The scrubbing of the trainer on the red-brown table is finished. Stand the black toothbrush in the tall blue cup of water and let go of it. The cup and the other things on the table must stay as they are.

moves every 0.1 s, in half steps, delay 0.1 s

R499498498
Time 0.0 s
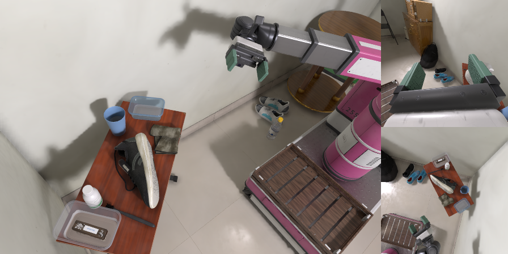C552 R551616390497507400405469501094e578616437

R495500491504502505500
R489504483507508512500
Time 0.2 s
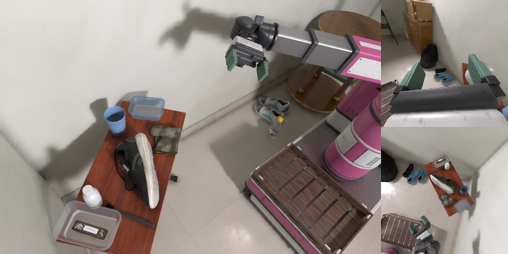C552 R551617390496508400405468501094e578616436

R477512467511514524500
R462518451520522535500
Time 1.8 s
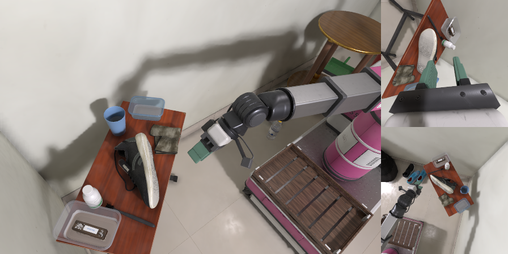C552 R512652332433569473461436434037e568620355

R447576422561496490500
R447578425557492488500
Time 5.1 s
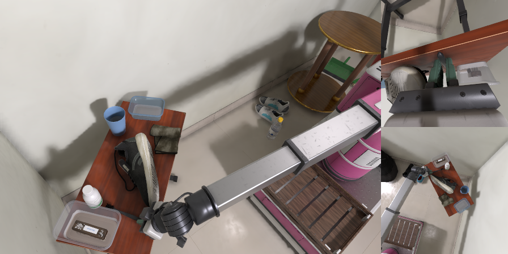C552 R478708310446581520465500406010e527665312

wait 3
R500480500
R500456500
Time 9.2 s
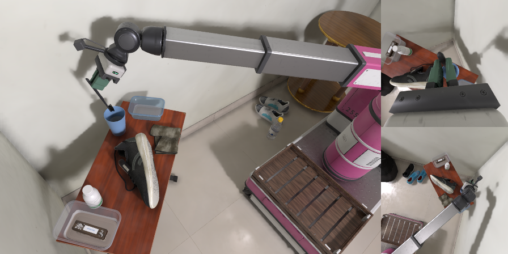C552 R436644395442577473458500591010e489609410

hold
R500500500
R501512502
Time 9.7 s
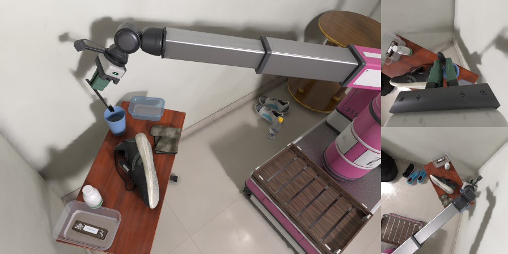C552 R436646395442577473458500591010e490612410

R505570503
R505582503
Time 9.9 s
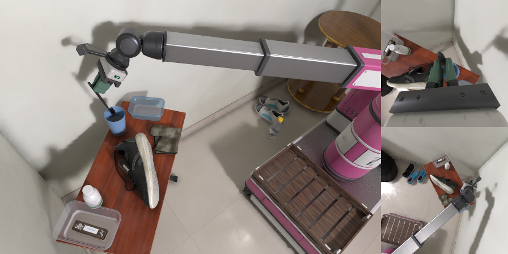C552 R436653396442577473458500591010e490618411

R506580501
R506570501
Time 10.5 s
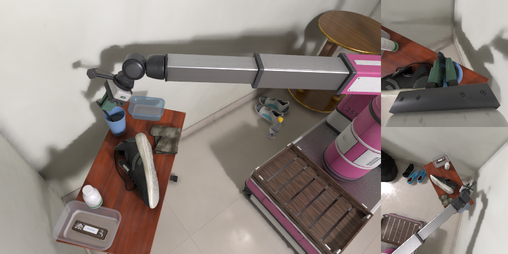C552 R438673397442577473458500591010e491635412

R502510499
R502504499
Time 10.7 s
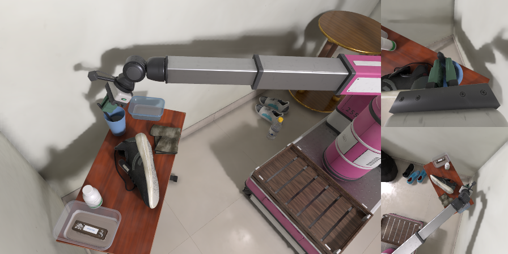C552 R438674397442577473458500591010e492636412

hold
hold
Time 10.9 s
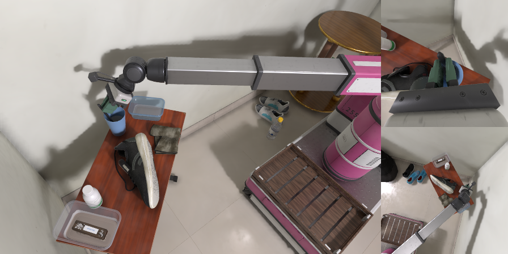C552 R438675397442577473458500591010e492637412

hold
hold
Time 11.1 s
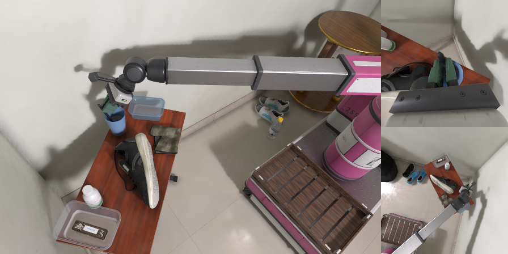C552 R438675397442577473458500591010e492637412

hold
R500498500
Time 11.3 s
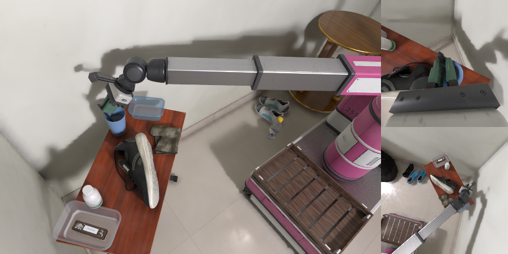C552 R438675397442577473458500591010e492637412

hold
R500498500
R500498500
hold
R502498499500500500530
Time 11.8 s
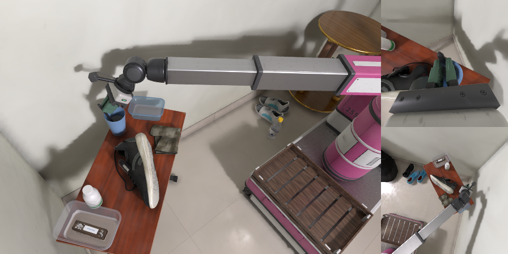C552 R438675397442577473458500591010e491637412

hold
hold
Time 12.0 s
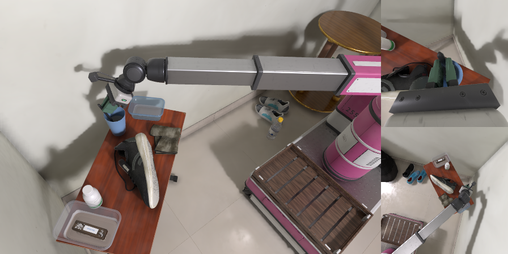C552 R438675397442577473458500591036e492637412

hold
R502494499500500500540
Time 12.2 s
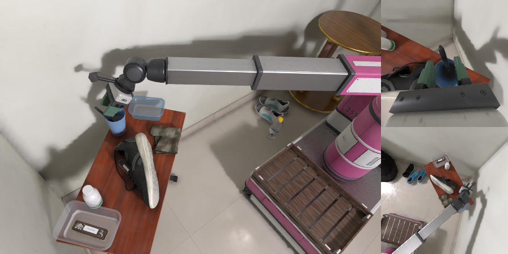C552 R438675397442577473458500591040e492637412

R510484503500500500540
R523468507500500500525
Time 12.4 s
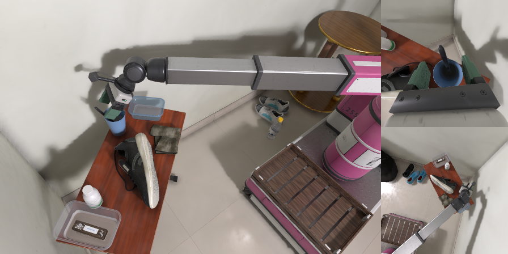C552 R438674397442577473458500591080e492636412

R547446509
R565428508
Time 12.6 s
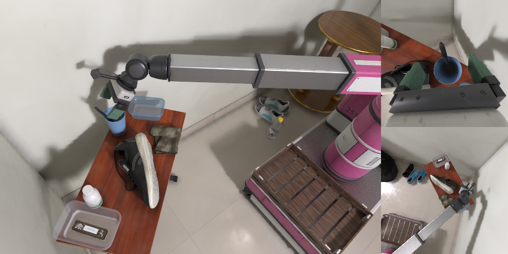C552 R443669398442577473458500591094e496632413

R576422504
R577428501
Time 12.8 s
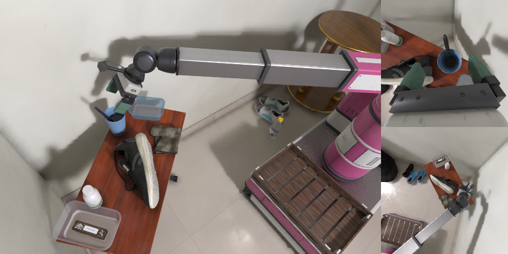C552 R450662399442577473458500591094e504625414

R563442496
R542460495
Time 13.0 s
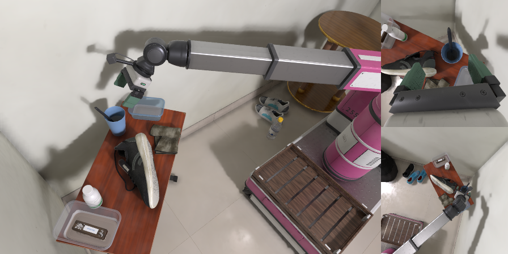C552 R458655399442577473458500591094e511619414

R520478497
hold
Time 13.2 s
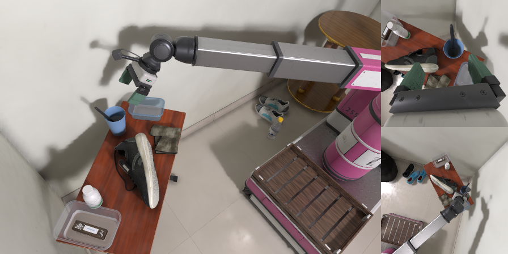C552 R460653399442577473458500591094e514617414

hold
hold
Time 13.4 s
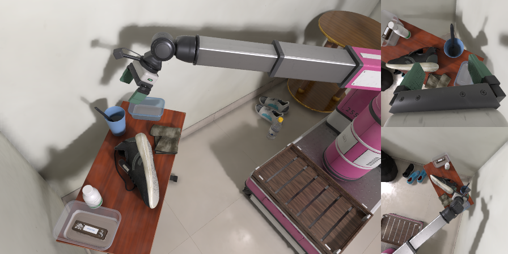C552 R460653399442577473458500591094e514617414

hold
hold
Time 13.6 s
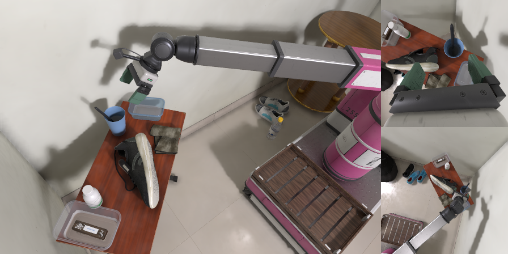C552 R460653399442577473458500591094e514617414

hold
hold
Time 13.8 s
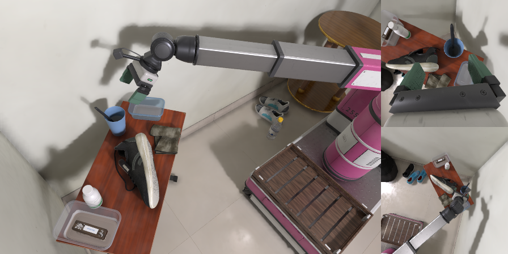C552 R460653399442577473458500591094e514617414

hold
hold
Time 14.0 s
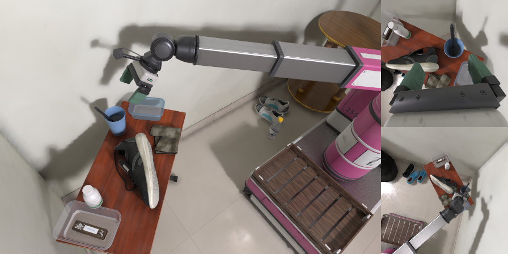C552 R460653399442577473458500591094e514617414

done
